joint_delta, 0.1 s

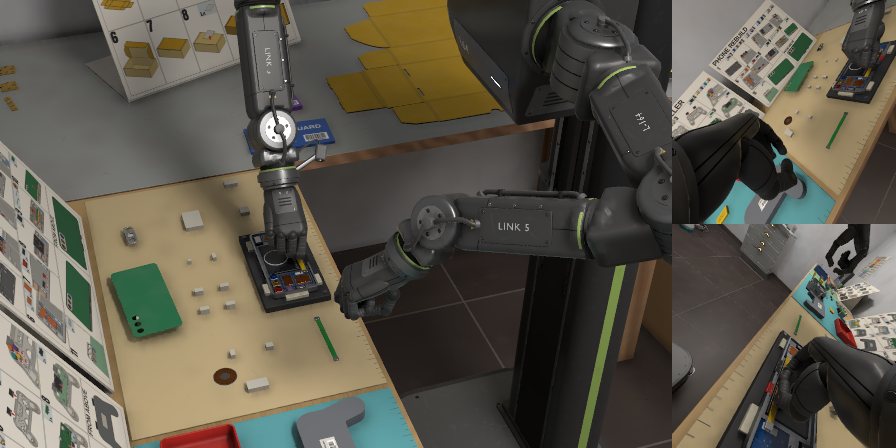R joints 95 16 -144 99 -16 2 100, 416 -7 17, 0 1 -100, 8 100 1, 0, tips 13 34 89, 17 41 90, 5 37 54, -8 34 49, -18 34 44. L joints 95 85 -122 134 43 -40 45, 396 271 127, 0 0 -100, -92 38 0, 1, tips 14 -29 91, 15 -49 92, 6 -36 62, -8 -34 55, -18 -33 49. Torso joints 817. Base. Camera 749 1248 1084, -24 -75 -61, -95 31 0

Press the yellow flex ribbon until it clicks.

R524499495516509501505500t503509496i502492496m500501499r500501499l500500500 L501503501503501498499499t500500500i500500500m500500500r500500499l500500499 B500500500
